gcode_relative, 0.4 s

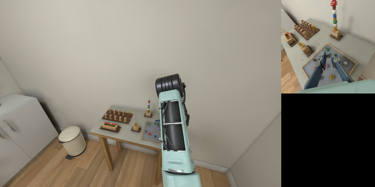R 591 -171 85, 66 33 -67, 44 -90 0, 17. Base. Camera 7 113 754, 83 -21 -52, -25 -97 0

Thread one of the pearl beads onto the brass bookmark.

G91 G1 X1.0 Y65.3 Z61.5 A0.0 B0.0 C0.0 S12.4
